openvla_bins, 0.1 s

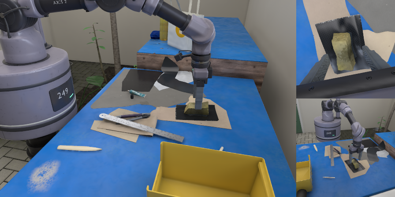R 193 7 865, 4 88 47, 11 -47 87, 80. Camera 477, 0 -88 -48

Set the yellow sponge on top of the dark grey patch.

120 114 120 128 128 127 233
